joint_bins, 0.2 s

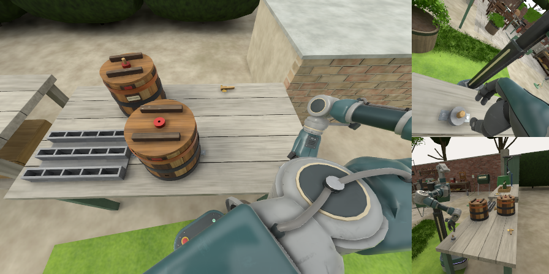R joints 75 117 -108 109 110 -87 -144, 117 -465 88, 0 0 -100, -63 78 0, 33, tips 15 22 125, 24 71 125, 6 71 125, -10 40 66, -21 39 59. Torso joints 694. Base. Head -31 58. Camera 108 -42 631, 46 -27 -85, -52 -85 0

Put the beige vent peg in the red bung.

126 124 118 122 126 138 121 89 128 128 128 128 128 128 128 128 128 128 128 128 128 128 128 128 128 128 128 128 128
